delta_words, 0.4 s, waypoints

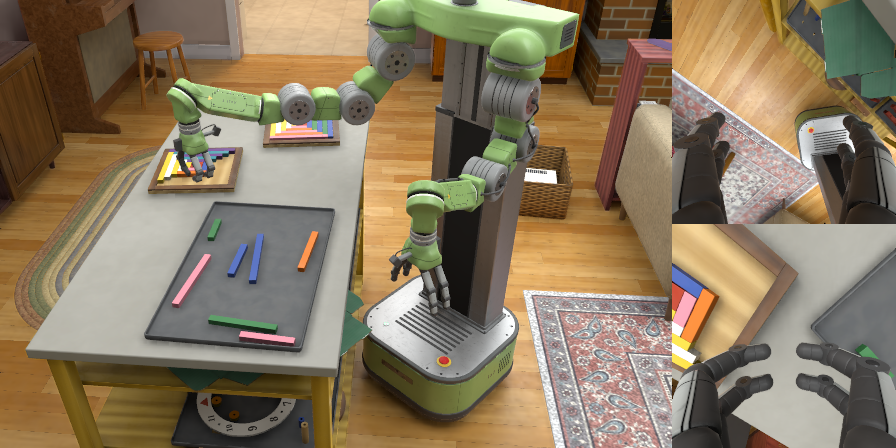R -418 962 1646, 0 100 1, 63 1 -78, 24, tips 18 -20 131, 18 20 131, -18 20 130, -18 -20 130. L 180 1015 1190, 0 100 -1, -55 1 84, 126, tips 18 74 147, 18 -74 147, -18 -74 147, -18 74 147. Base. Camera 1848, -1 57 82, 100 2 0

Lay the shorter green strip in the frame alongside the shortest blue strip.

R right 41 down 1 near 107 ccw 32t500500500i500500500m500500500r500500500 L right 0 tipaway 0 B500500500
